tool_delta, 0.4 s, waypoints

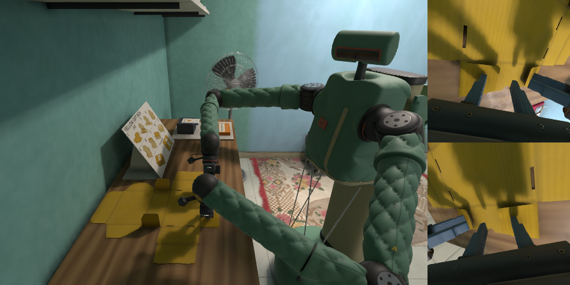R -18 650 848, -1 87 -49, 1 49 87, 45. L -21 651 741, 1 86 50, 2 -50 86, 45. Base. Camera 689, 0 44 90, 100 0 0

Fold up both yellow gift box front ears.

R499517435500500500505 L499485436500500500505 B500500500
